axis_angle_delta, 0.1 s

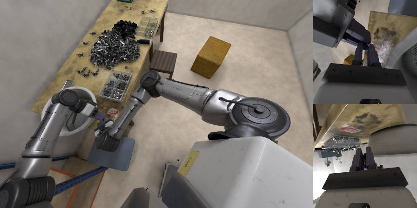R 494 41 839, 76 -21 -61, 22 97 -5, 11. L 522 35 868, -51 -12 -85, 81 27 -53, 15. Camera 195 -44 1423, 23 -28 -93, -78 -62 0

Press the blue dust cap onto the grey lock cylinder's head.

right position: 0.0 0.0 0.0; rotation: -0.13 -0.95 0.29 0.1; gripper: 0.0
left position: 0.0 -0.4 -0.2; rotation: 0.55 0.44 -0.71 0.7; gripper: 0.0
